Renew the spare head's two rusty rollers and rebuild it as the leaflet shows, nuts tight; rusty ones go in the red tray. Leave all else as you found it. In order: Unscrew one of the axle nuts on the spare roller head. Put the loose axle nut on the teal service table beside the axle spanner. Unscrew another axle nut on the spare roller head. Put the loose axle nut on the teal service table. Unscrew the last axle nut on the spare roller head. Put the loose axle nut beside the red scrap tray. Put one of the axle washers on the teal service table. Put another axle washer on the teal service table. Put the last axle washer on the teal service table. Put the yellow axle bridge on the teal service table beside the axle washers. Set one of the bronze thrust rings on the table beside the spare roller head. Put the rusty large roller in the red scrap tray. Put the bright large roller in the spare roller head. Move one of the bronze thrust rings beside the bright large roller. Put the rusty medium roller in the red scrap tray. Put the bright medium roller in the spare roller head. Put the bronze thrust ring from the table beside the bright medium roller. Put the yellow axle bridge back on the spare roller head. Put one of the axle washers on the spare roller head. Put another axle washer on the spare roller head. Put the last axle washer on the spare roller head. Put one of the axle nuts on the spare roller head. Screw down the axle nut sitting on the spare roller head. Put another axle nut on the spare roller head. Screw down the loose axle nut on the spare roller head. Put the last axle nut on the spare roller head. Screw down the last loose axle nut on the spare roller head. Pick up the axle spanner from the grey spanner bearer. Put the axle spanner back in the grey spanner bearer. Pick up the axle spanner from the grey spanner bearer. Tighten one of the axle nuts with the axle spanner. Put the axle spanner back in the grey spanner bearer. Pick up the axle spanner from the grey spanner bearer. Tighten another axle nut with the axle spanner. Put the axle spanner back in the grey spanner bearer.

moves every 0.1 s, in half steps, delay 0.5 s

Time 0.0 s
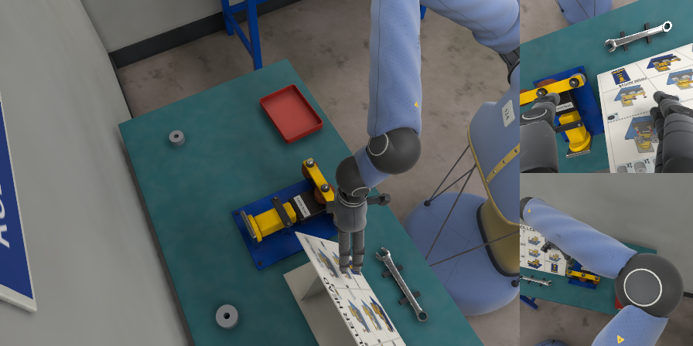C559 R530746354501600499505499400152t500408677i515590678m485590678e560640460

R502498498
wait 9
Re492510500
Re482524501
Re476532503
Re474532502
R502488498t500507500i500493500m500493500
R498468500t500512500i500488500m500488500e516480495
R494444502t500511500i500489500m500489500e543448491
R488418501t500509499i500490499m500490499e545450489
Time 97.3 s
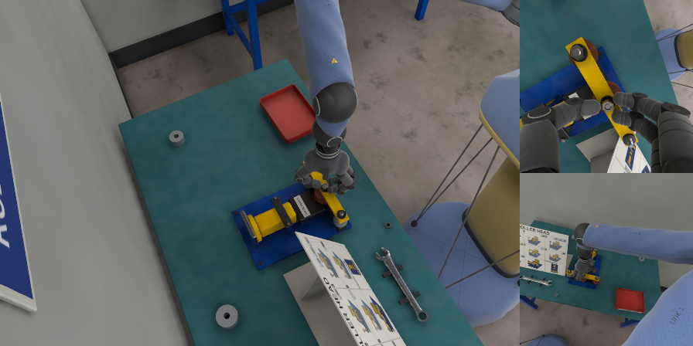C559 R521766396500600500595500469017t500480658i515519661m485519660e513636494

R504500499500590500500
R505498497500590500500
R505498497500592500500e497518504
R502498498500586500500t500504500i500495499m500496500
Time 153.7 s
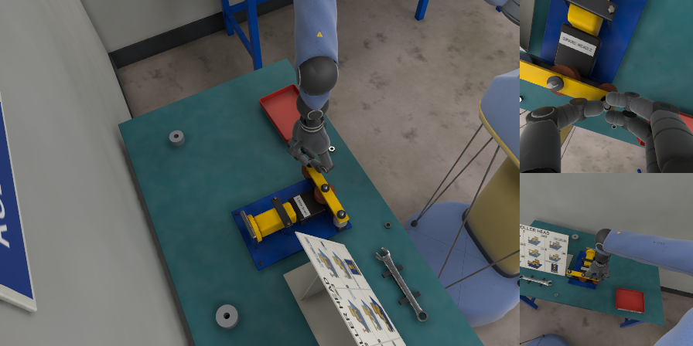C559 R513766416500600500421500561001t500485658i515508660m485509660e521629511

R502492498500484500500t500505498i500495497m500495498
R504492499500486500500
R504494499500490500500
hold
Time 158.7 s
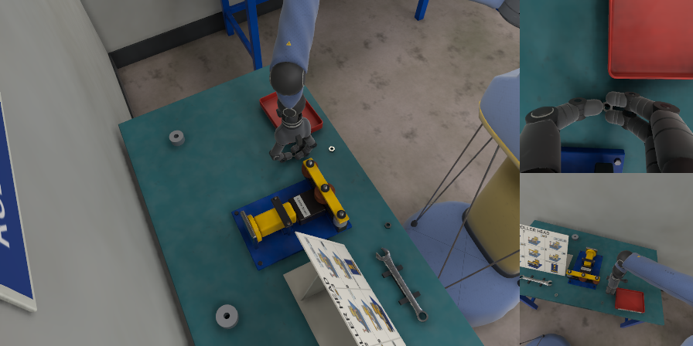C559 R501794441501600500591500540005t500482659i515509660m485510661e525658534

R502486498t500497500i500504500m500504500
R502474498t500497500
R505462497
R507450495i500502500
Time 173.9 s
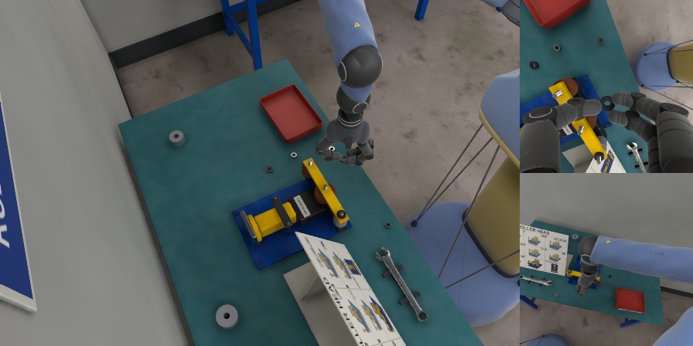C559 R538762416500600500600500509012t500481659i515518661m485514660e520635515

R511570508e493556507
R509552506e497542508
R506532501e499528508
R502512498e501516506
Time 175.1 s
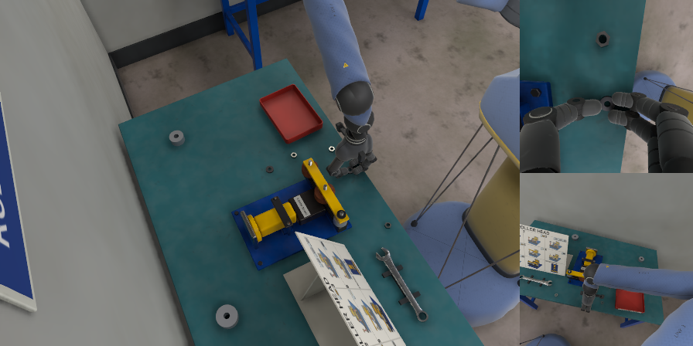C559 R544795424500600500592500540012t500481659i515517661m485513661e515657514

Rt500494500i500507500m500510500
Ri500505500
hold
hold
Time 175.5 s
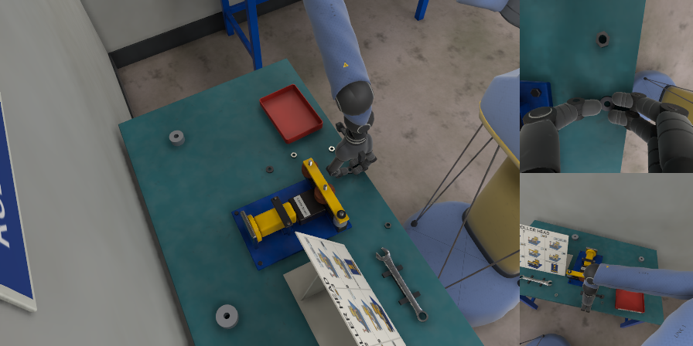C559 R544794424500600500592500540013t500481659i515518661m485514660e515657514

R502486498t500498500i500502500m500503500
R502472498t500497500i500503500
R501458494i500502499
R500444490
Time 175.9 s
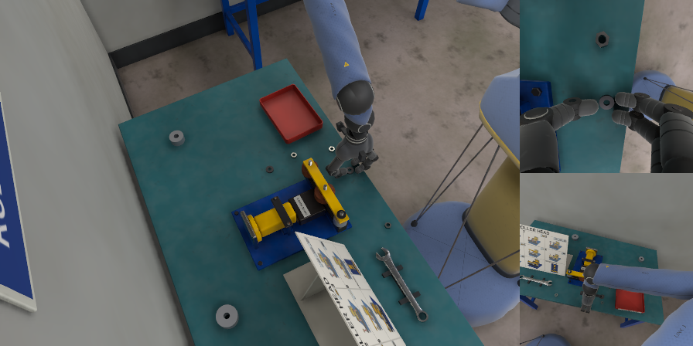C559 R544794424500600500592500540026t500475659i515524661m485522661e515657514

R498422486e512448510
R497404483500502500500e517434507
R495398471500512500500e515432497
R491402458502528500500e507438483
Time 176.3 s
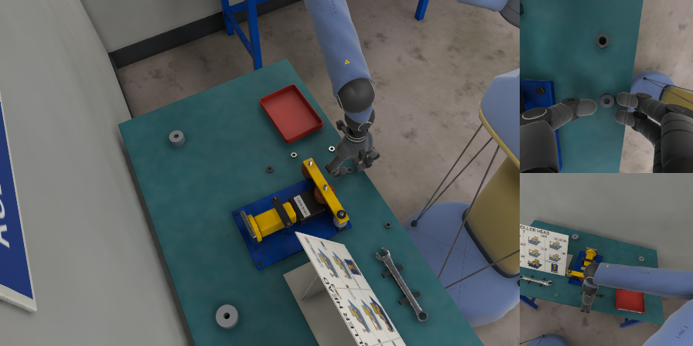C559 R544790424500600500592500540030t500473659i515526661m485526661e516653515

R484424440502554498500e499450461
R479446423500576498500e490464441
R480470419500586498500e483482434
R481486422500588500500e481496434
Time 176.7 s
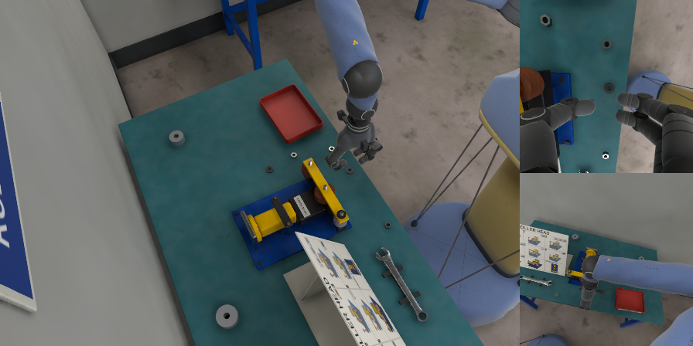C559 R543772421500600499592501538032t500472659i515526660m485526661e519640515

R481496424500590500500e481506434
R481496422500590500500e481510434
R482498420500590502500e482514432
R480502415500588502500e482520430
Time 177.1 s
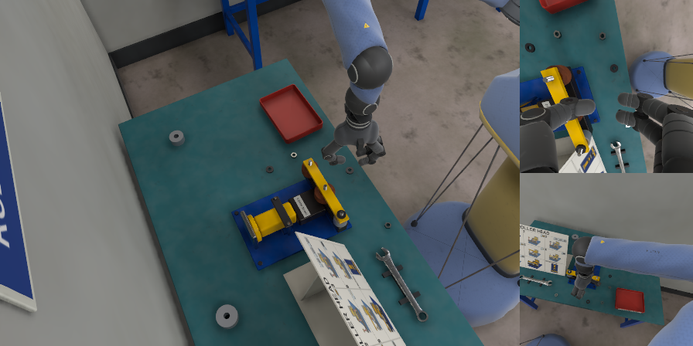C559 R539757407500600500600500494032t500472659i515526660m485526661e517630502

R483506424498564500500e486520439
R488512443498530500500
R494510466498510502500
hold
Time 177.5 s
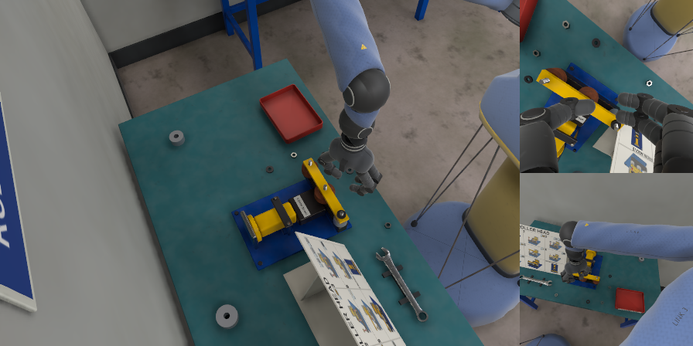C559 R534757390500600500572500431032t500472659i515526660m485526661e512631485

hold
hold
R502500498t500502500m500498499
R504510499m500499499
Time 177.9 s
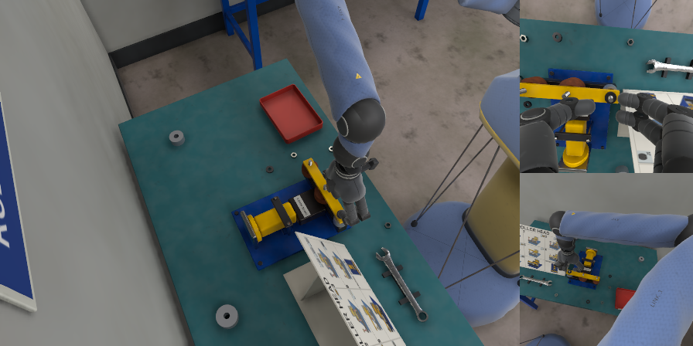C559 R530759375501600500540500409032t500472659i515526660m485526661e510634473

R504520501t500504499i500498500m500497499
R504526503t500501500i500500501m500499500
R504528503t500501500i500499500m500499500
R504524501t500503499i500497499m500497499
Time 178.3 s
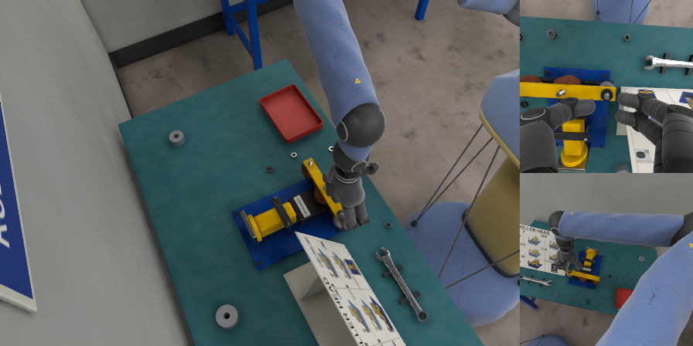C559 R530759375500600500540499408032t500472659i515526660m485526661e510634473

R504518499t500502500i500496500m500498500
R504510499t500500499i500499500m500499500
Rt500501500i500498500m500498500
Rt500499500i500499500m500500501
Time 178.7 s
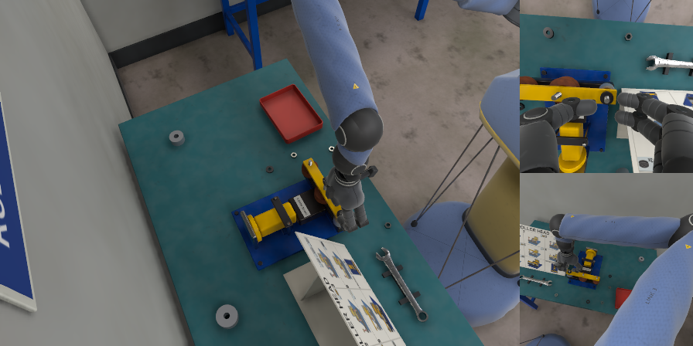C559 R531764375500600500540500408028t500475658i515525660m485524660e509639473

Rt500502500i500498499m500499500
Rt500504500i500495500m500496500
Rt500504501m500495500
Rt500504501i500496501
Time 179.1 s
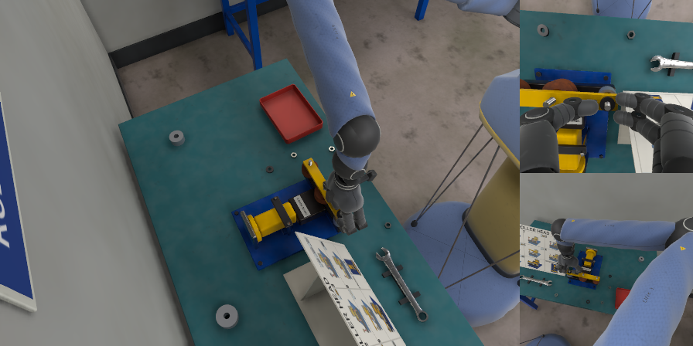C559 R531768375500600500540500408024t500476658i515523660m485522660e508641472

Rt500503500i500495500m500495500
Rt500503500i500495500m500495500
Rt500498500i500500499m500495500
Rm500495500
Ri500500499m500494499
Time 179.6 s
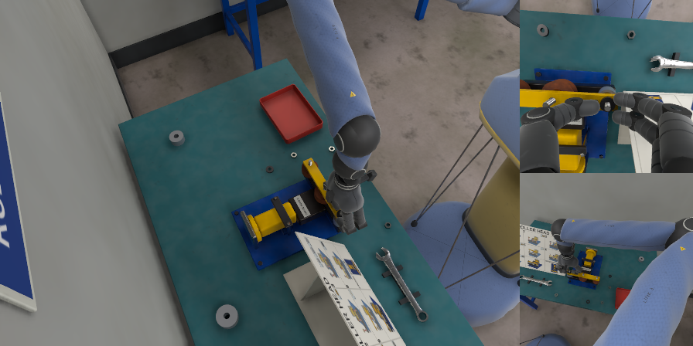C559 R531768375500600500540500408016t500480658i515518660m485518660e508641472

Rm500494500
Rm500494499
Rt500502499m500499499
Rt500505498i500497499m500498497
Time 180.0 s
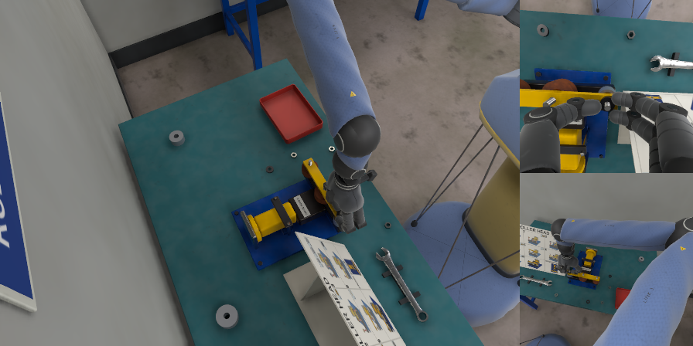C559 R531768375500600500540500408013t500480659i515517660m485515661e508641472

Rt500507498i500496499m500496497
Ri500496498
Rt500505498
Ri500495498
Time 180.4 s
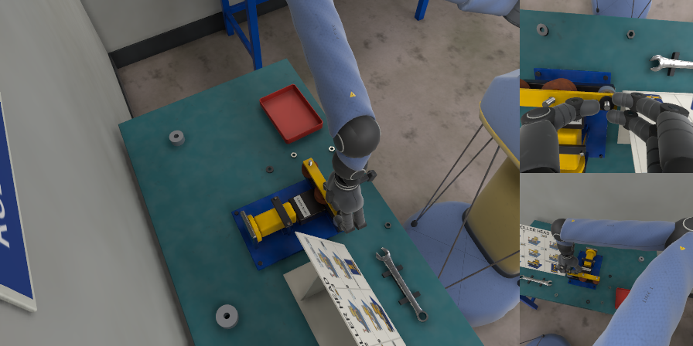C559 R531768375500600499540499408013t500479659i515517660m485511661e508641472

hold
hold
R504488501e504490501
R504476501
R504466499
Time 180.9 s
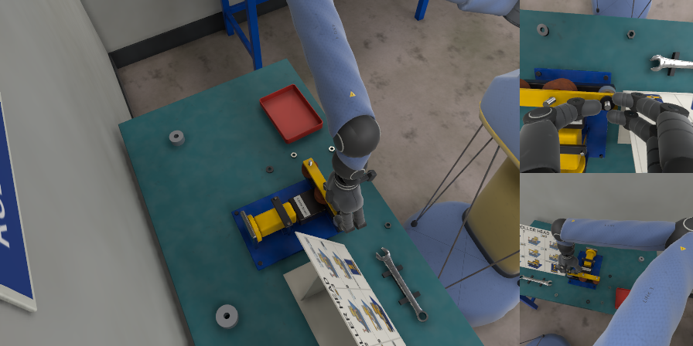C559 R531768375500600500540500408011t500481659i515518661m485512661e508641472

R506466503500496500500
R522472516502488500500
R540480529502474500500t500504498m500497498
R545488534500444500500m500497499e507486528
R543494532500416500500e505486527
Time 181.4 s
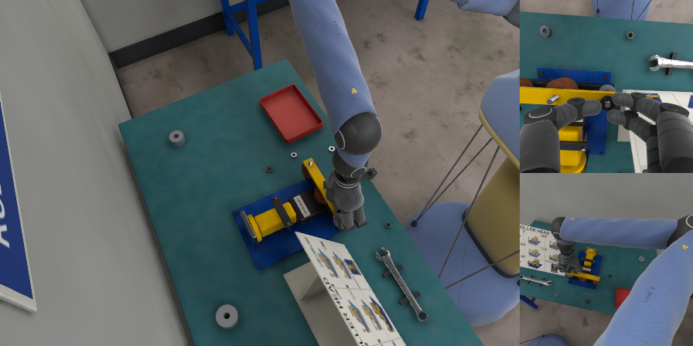C559 R531764375500600500540500408011t500481659i515518661m485512661e509637473

R541496532500404500500e506488521
R541500532502402500500t500505497i500494497m500496498e505490517
R541504532502404500500e503496519
R541510532500404498500e502502521
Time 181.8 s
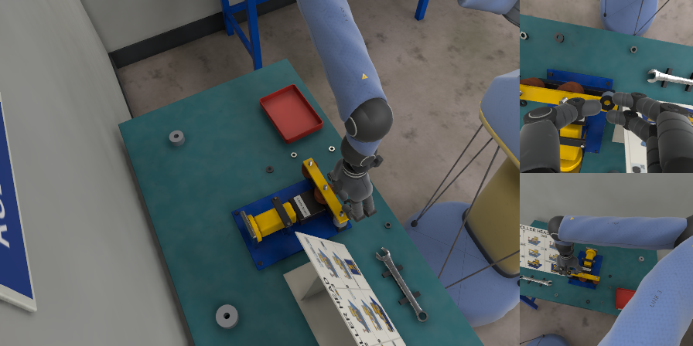C559 R537760381500600500561500421011t500481659i515518661m485511660e511633477

R543530532500408498500
R543556532500420500500
R534580524500450500500
R522596514500482500500e479576490
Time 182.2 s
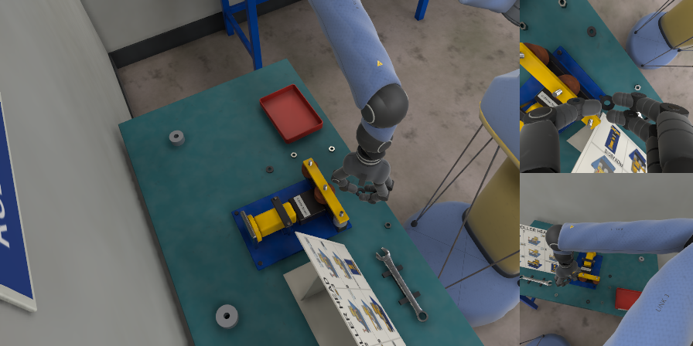C559 R546760388499600500599501483011t500481659i515518661m485511661e512631480

R517596509e482576489
R513586508e487572494
R509564506
R506540501
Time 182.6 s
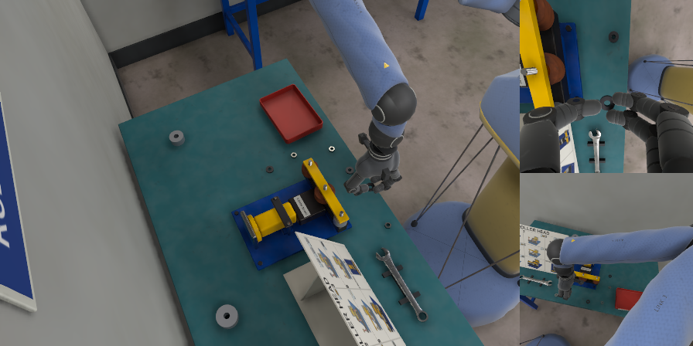C559 R554772395500600500592500539011t500481659i515518661m485511661e510639480

R504518499500500500500
Rt500504498i500495497m500498499
hold
hold
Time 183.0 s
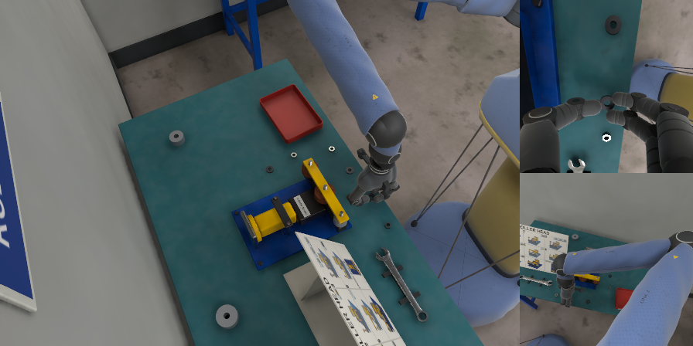C559 R556792397500600500592500540011t500481659i515518661m485511661e506654476

R502496500t500502499i500497499m500499500
Rt500500499i500500501m500499500
R502496498t500498500i500502500m500502500
R502496498t500497500i500503500m500503500
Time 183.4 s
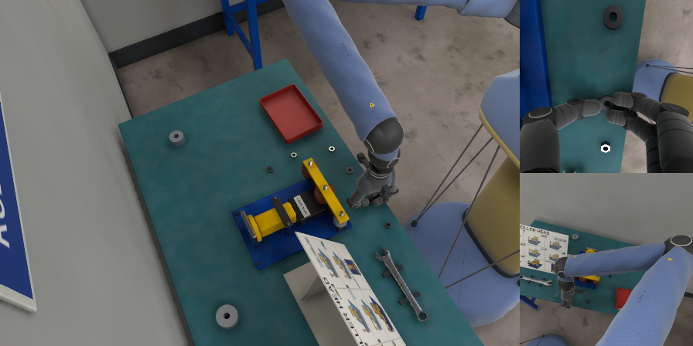C559 R556795397500600500591500540011t500481659i515518661m485511661e506656476

R502496498t500495500i500505499m500507499
Rt500494500i500506500m500512500
Rt500496500i500503500
Rt500499500m500507500
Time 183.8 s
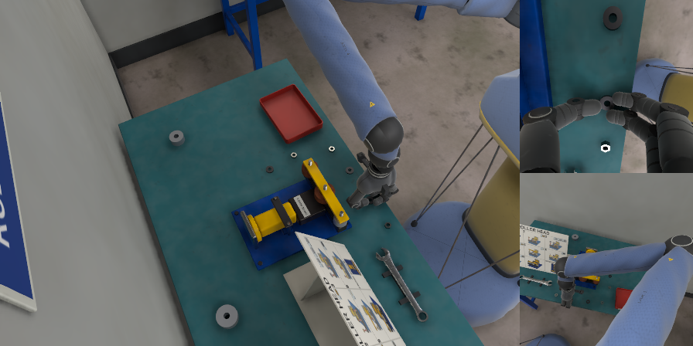C559 R556794397500600500591500540011t500481659i515518661m485511661e506656476

R502496498
R502486498t500497500i500504500m500505500
R502476500t500496500m500504500
R500466500
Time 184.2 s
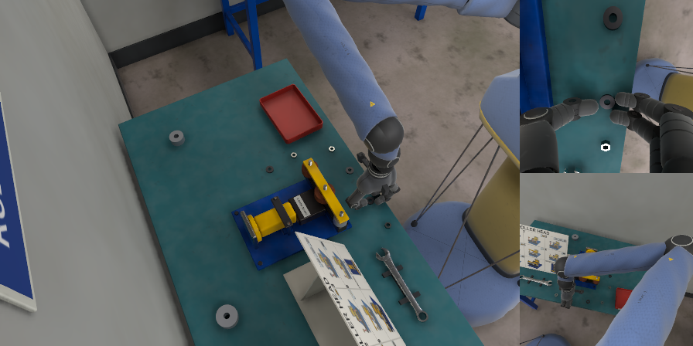C559 R556794397500600500592500540025t500475659i515524661m485521661e506656476

R496456499
R494438499e510448524
R490420498e516434527
R489410496e519432532
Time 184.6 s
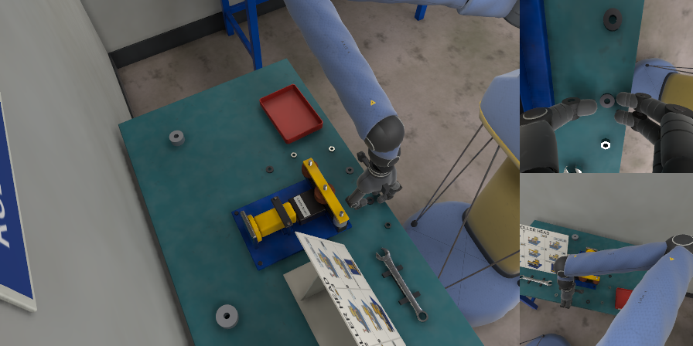C559 R556792397500600500591500540031t500473659i515526661m485526661e506654477

R484408497e524432535
R468416498
R448428495
R428454493
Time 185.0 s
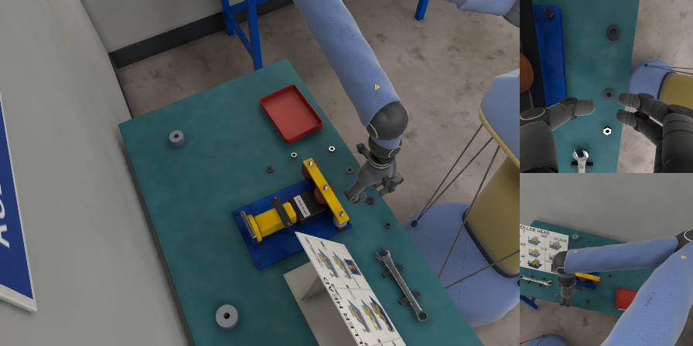C559 R554778397500600500592500540034t500471659i515528661m485527661e509643481

R414478493
R412494495e504502523
R418500494e502502514
R438504495
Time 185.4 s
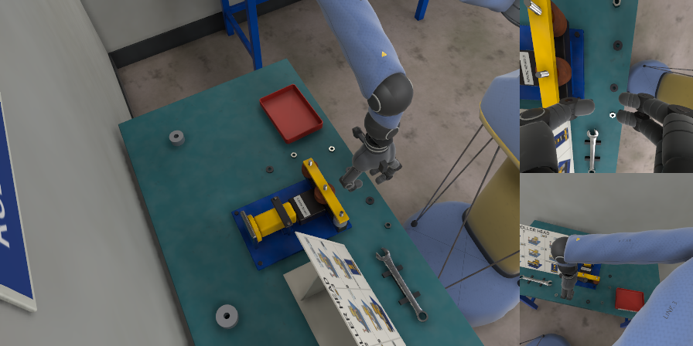C559 R547760396500600499591500540034t500471659i515528661m485527661e514630489

R460508497
R480504499499500504500
hold
R502498498
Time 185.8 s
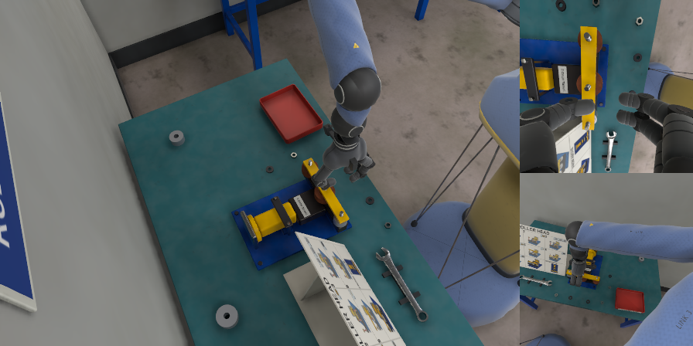C559 R527758395502600500592499540034t500471659i515528661m485527661e515629494

hold
R504500499
R504516499
R504534501
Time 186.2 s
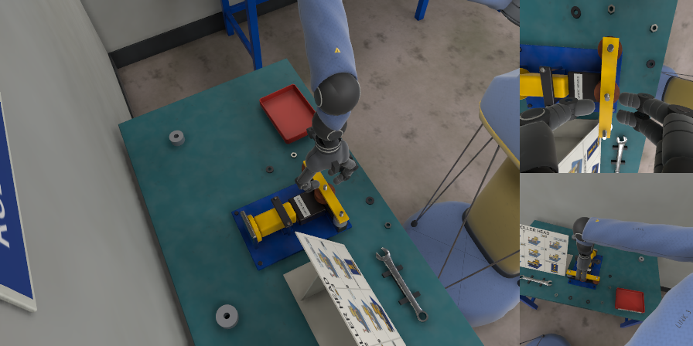C559 R521759395501600500592500540034t500471659i515528661m485527660e515630495

R504540501
R504536499e493522493
R504532499
R504526499
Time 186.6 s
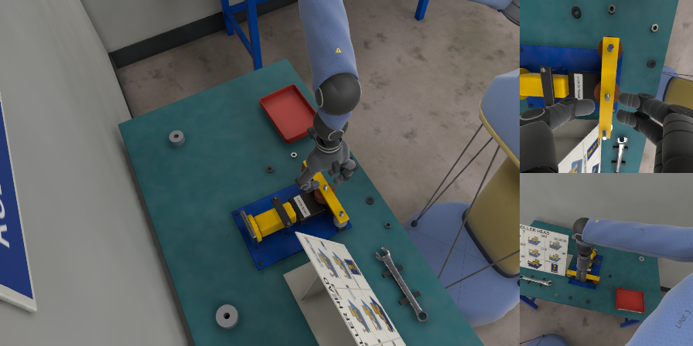C559 R522761395500600500592500540034t500471659i515528661m485527660e514632494

R504514501
R502502498
R502498498
Rt500506500i500496500m500496500
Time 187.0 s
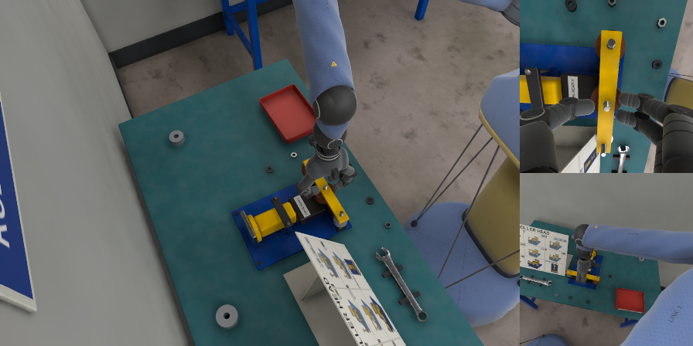C559 R522770395500600500592500540034t500471659i515528661m485527660e512636492

Rt500508500i500494500m500494500
Rt500507500
Rt500499500i500494500m500494500
Rt500499499i500498499m500498499
Rt500503497i500496497m500496497
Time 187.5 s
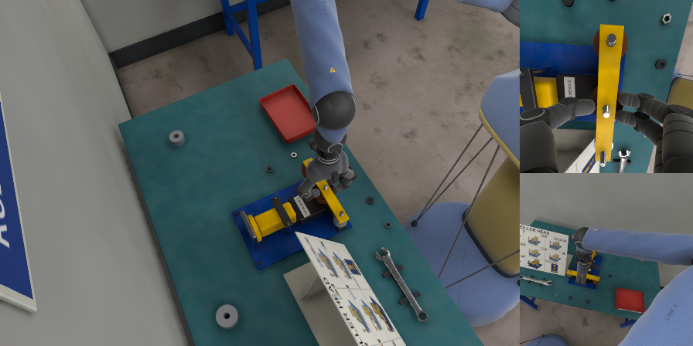C559 R522772396500600500592500540034t500471659i515528661m485527660e512638492

Rt500508495i500495496m500494496
Rt500509496i500494497
Rt500509496i500493497m500493497
hold
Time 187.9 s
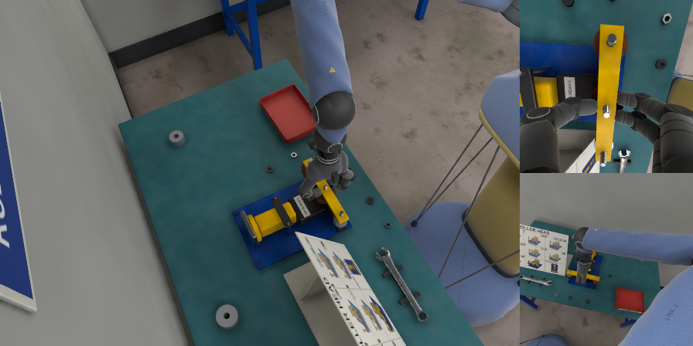C559 R522772396500600500592500540025t500475659i515523661m485522661e512638492

hold
hold
hold
hold
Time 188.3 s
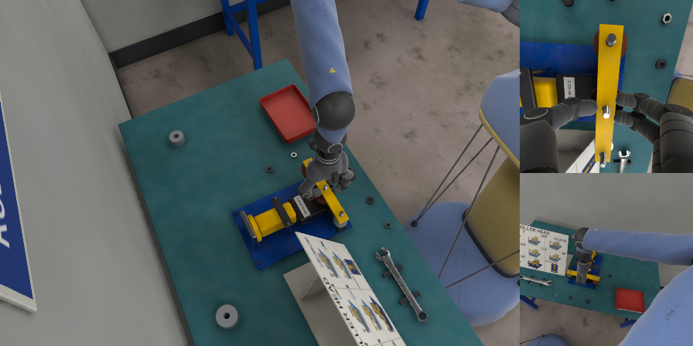C559 R522772396500600500592500540023t500476658i515522660m485522660e512638492

R502494498
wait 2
R502484498
R504472499
R504466499
R502464498
R502464498
R506468501
R521476510
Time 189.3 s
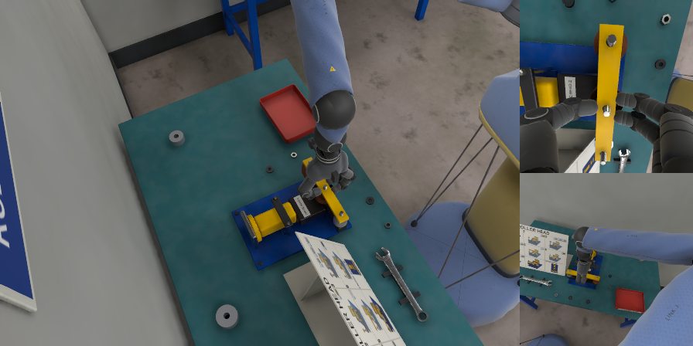C559 R522770396500600500592500540023t500476658i515522660m485522660e512637492

R541482519e509488520
R564488531e510490522
R576498540
R573522537
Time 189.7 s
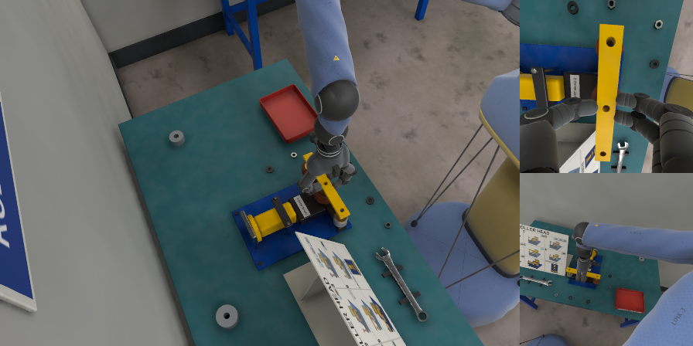C559 R522763396500600499592500540023t500476658i515522660m485522660e514633494

R560546531
R539568519e487550496
R523576508e484556487
R516564503e487552494
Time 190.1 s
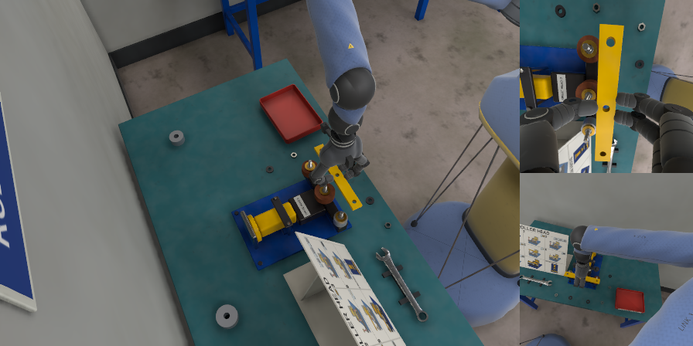C559 R534762402499600499592501540023t500476658i515522660m485522660e516631499

R511544504e493540503
R510520504
hold
hold
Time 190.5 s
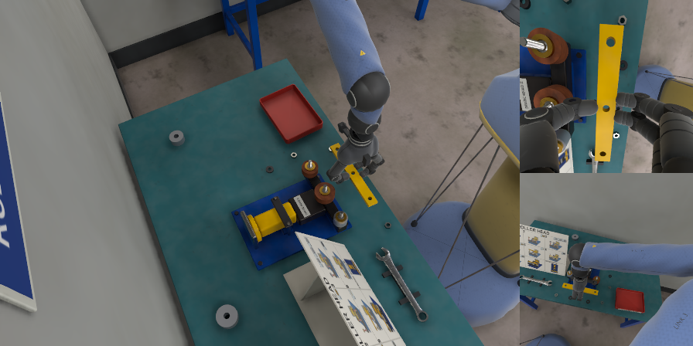C559 R543776407500600500592500540023t500476658i515522660m485522660e512642497

hold
hold
R502496498
R502498498
